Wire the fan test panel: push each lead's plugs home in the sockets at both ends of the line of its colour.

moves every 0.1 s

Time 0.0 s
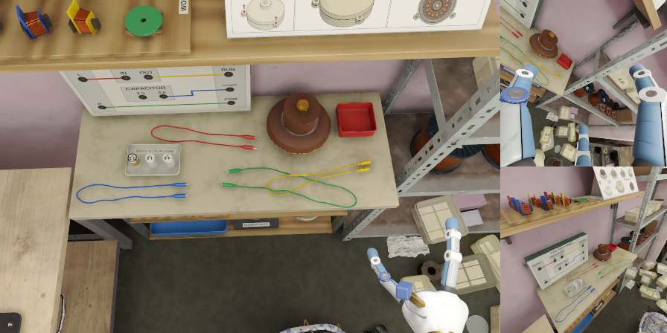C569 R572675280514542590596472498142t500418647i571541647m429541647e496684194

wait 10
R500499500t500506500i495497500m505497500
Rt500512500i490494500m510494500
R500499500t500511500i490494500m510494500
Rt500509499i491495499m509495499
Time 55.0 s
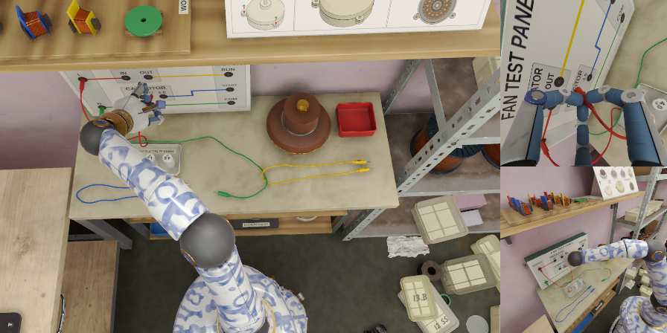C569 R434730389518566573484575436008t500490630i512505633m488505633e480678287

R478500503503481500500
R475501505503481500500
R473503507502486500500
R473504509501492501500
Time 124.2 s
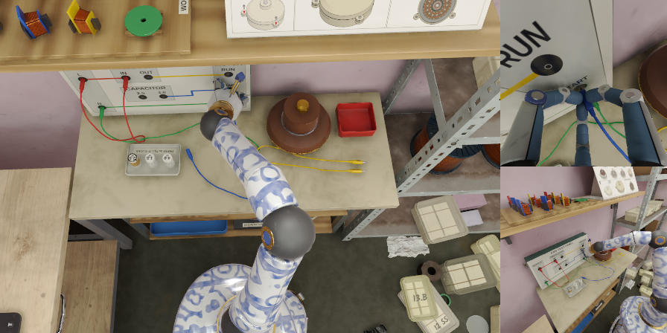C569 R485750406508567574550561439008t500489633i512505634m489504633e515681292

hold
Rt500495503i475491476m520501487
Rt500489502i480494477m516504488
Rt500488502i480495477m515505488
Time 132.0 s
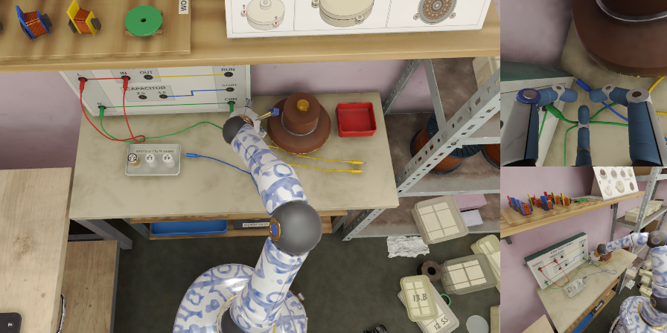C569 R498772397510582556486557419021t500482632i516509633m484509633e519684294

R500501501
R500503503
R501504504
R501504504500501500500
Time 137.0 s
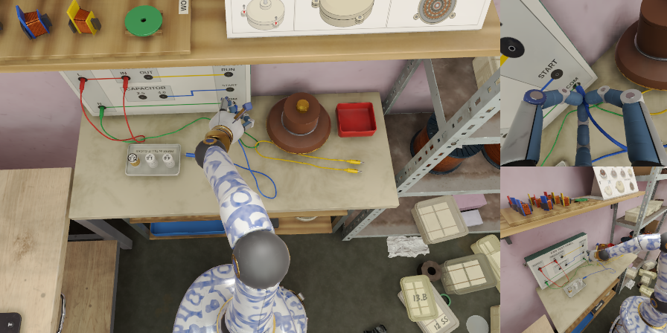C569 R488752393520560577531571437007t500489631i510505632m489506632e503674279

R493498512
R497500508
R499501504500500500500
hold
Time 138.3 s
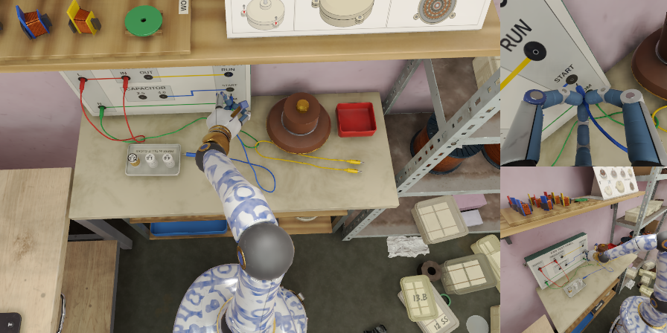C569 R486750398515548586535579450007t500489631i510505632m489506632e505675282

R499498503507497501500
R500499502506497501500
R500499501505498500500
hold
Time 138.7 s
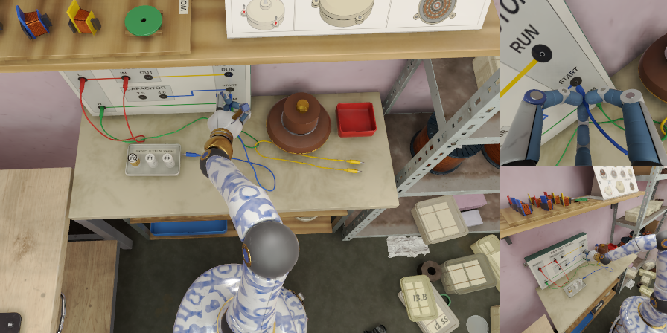C569 R486750399512542590536583457007t500489631i510505632m489506632e507676283

hold
hold
R500500501
R500501502
R500501503
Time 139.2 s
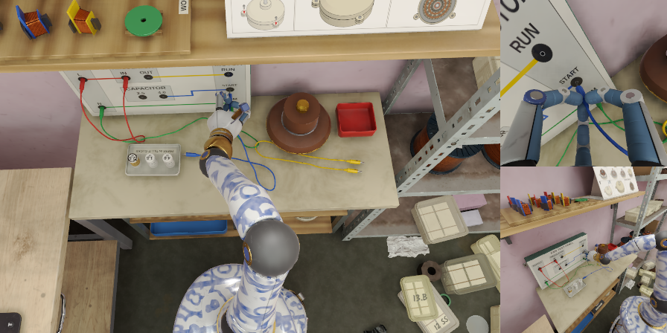C569 R486750400512541590536583457007t500489631i510505632m489506632e507676284

R500500504
R500500504
R500501505
R499501505
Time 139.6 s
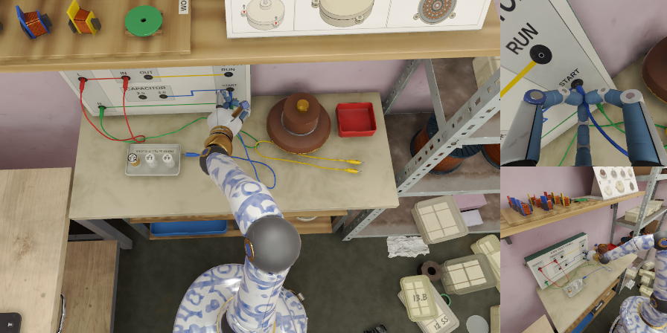C569 R486750401512541590536583457007t500490631i510506632m489506632e508677285

R499501506
hold
hold
hold
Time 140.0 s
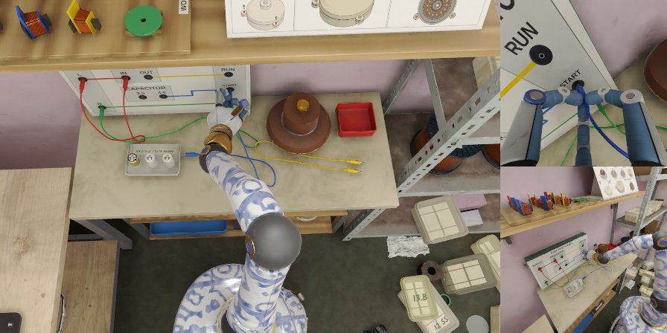C569 R486750402512541590536583457007t500490630i510506632m489506632e508678287

R500501501
hold
hold
hold
R500500504t500506496i489493491m512493490
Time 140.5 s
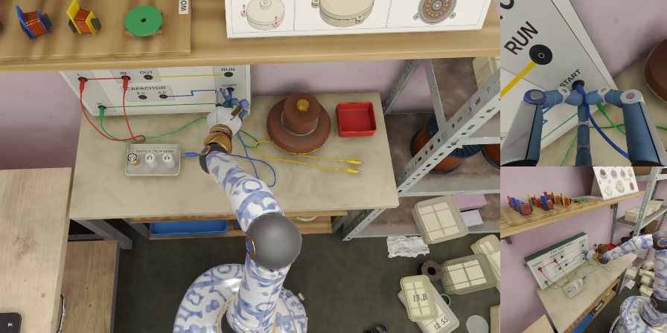C569 R486751402512541590536583458007t500490630i510506632m489506632e508678287

R500500506t500508495i487491489m514491488
R500501508
R500501510
R500500511
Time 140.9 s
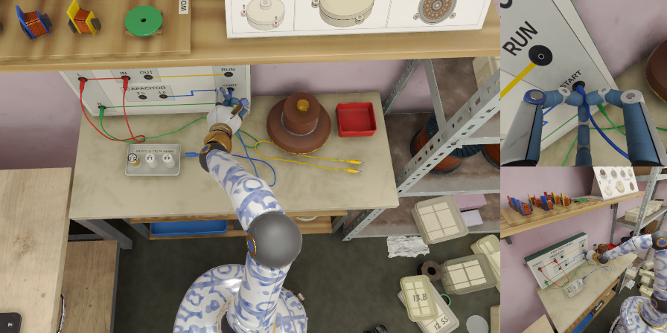C569 R486751403512541590536583457007t500490630i510507632m489507632e509678288

R500500512i486491488m515491488
R500500514
R500501513
R500500512
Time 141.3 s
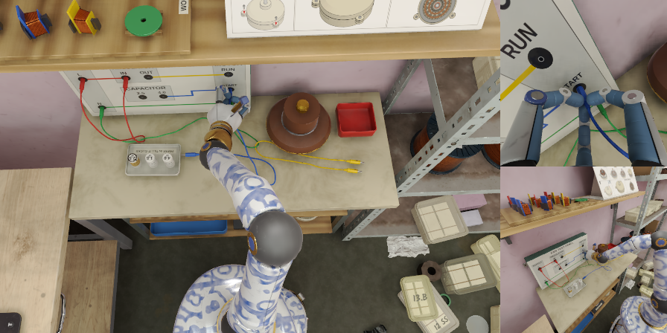C569 R486751405512541590536583457007t500491629i510508631m489508631e509679289

R500500510
R500500505
R500501499
R500501499
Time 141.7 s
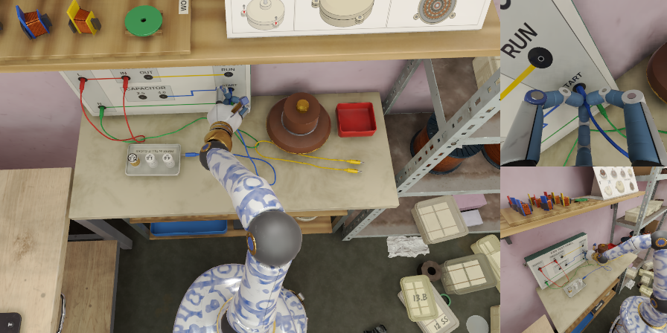C569 R486751404512541590536583457007t500491630i510507632m489507632e509678288

hold
R500500501
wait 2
R500500499t500504498i492495495m508495495
R500499497t500500499i499500500m501500500
R499498489499500500500t500499500i501501500m499501500
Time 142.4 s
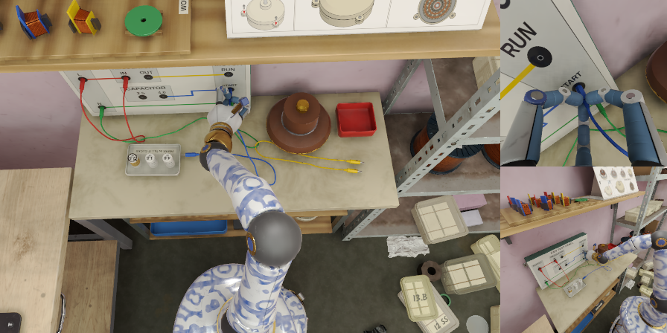C569 R486751404512541590536583457007t500490630i510506632m489507633e509678288

R497496480497500501500t500498500i502501500m498501500
R493494472492502504500t500497501i503502500m497502500
R488493471487503506500t500493501i505503500m495503500
R482493473485503508500t500493502i505502500m496502500
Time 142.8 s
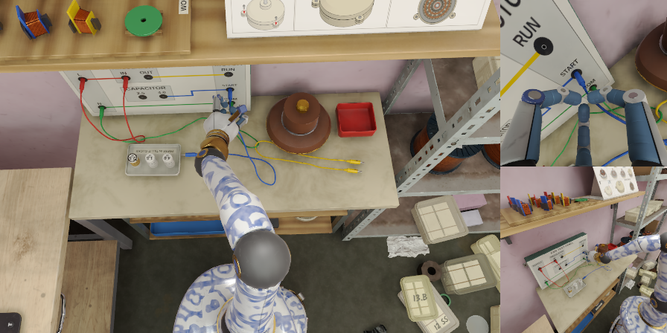C569 R483749394512550586531580449013t500487630i513508632m487508633e501673277

R478493476485504509500
R474493480485504509500
R472494482485504508500t500499501
R475496485488503507500
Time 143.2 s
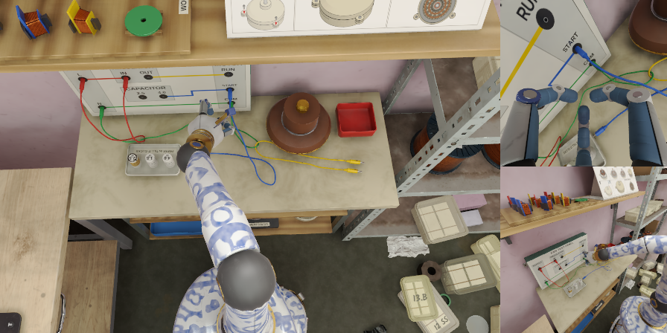C569 R472746385508567574518572433021t500482632i516509632m484510633e496671270

R479498489492502505500
R488499494496501503500
R495499498
hold
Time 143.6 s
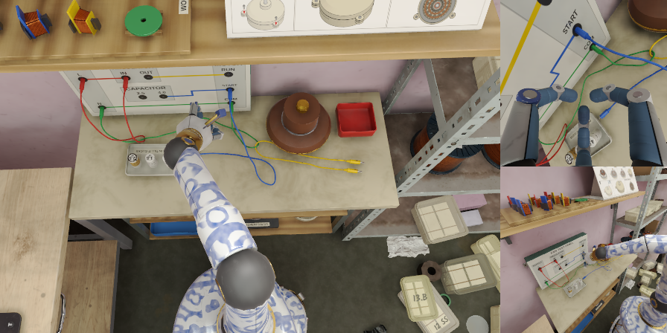C569 R466745382506572569513568428021t500481633i516509632m484510633e496671270

hold
hold
R500502500499499499500
R498505501497496497500e509502510
R495510501494492496500e514504517
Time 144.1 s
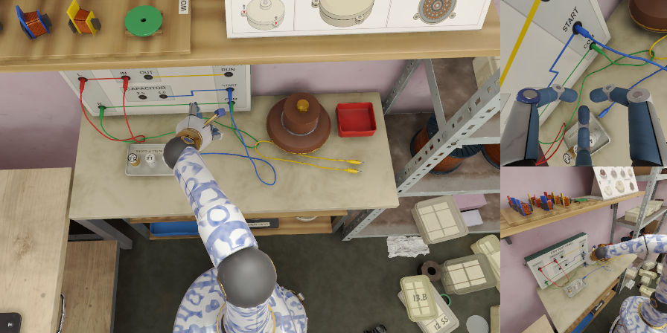C569 R466746382506574567516566427021t500481633i516509632m484510633e498672272

R494515501491489494500e518507524
R490519500489484493500e522511530
R488521500487480493500e528516536
R488520499486476494500e533522539
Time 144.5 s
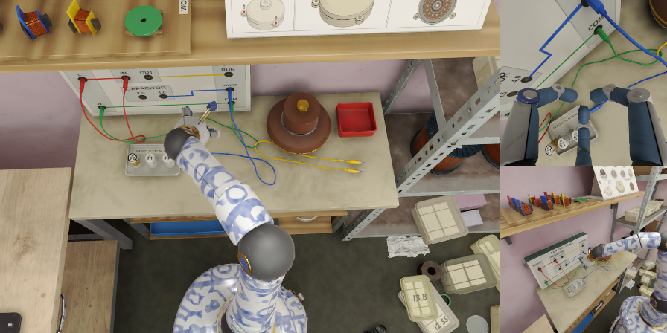C569 R462754382500583556538552423021t500481633i516509632m484510633e507676284

R488518498486472495500e537528541
R490515497486469497500e539534541
R492511496487467500500e540539539
R496507496489467503500e540544535
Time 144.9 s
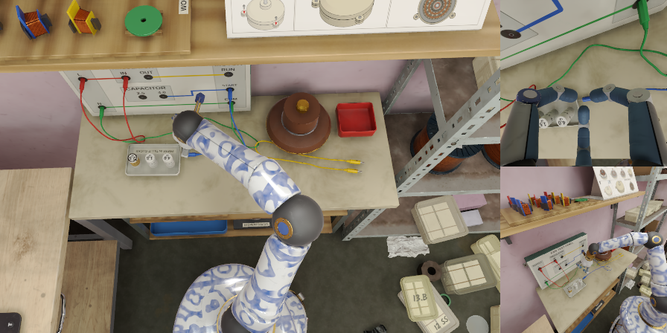C569 R457761380484592535571535439021t500481633i516509632m484510633e522689300

R501503497491467506500e539548531
R506500498493468508500e536551527
R510499498496470510500e532551521
R513499498498473511500e527548516
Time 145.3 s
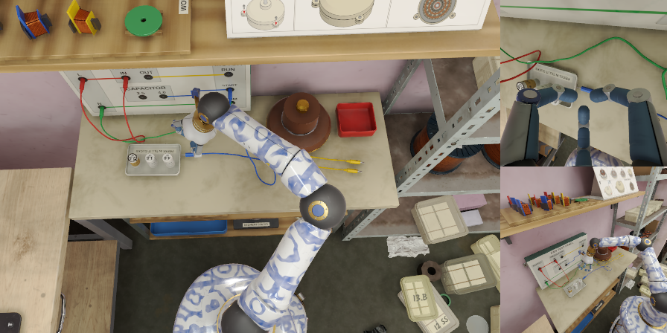C569 R458762378463592514588540473021t500481633i516509632m484510633e538710311

R514498499499477511500e522543512
R514498500500481510500e517537509
R512499500500485508500e512529505
R509500499500490506500e507519503
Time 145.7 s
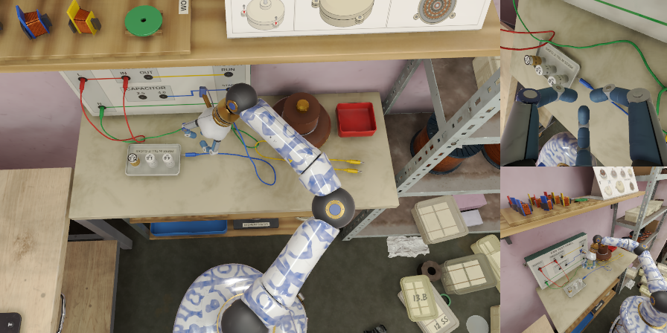C569 R463761377448585501585552498021t500481633i516509632m484510633e545725315

R504500499500495503500e503510502
R501500500
hold
hold
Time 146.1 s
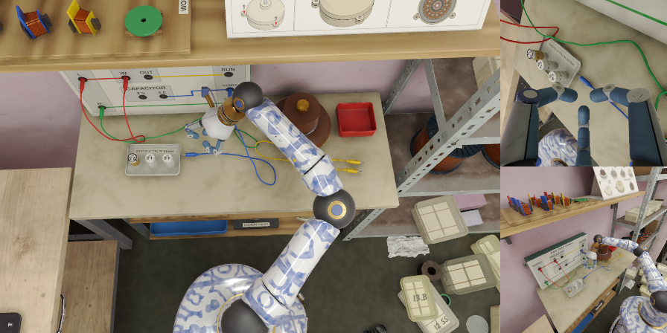C569 R464761377446584499584554501021t500481633i516509632m484510633e546728315

hold
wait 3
R493503497
R486508494
R482518493
